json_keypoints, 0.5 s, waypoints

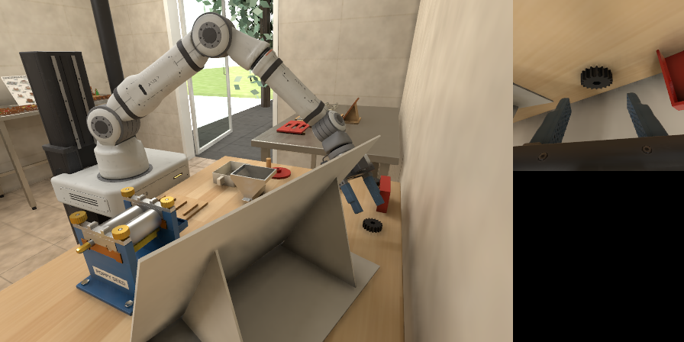R 792 77 905, 56 -42 -71, 59 81 -1, 66. Base. Camera 786 -554 1245, -39 83 -39, 91 41 -2
{"arm": {"points": [724.4, 127.5, 990.6, 766.7, 42.7, 905.4, 817.3, 111.9, 904.8]}, "base": [0.0, 0.0, 0.000]}

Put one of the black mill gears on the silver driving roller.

{"arm": {"points": [741.0, 114.0, 947.0, 782.7, 28.9, 861.8, 833.9, 97.6, 861.3]}}
